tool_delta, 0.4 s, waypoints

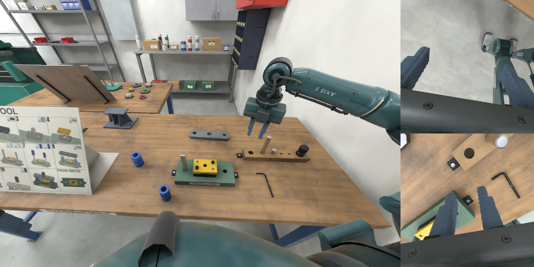R 198 316 361, 0 100 0, 89 0 -45, 28. L -433 341 68, 0 100 0, 98 0 22, 97. Base. Head -13 41. Camera 475, 0 66 75, 100 0 0

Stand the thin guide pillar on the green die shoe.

R549556501500500500500 L500500500 B500500500 E500500
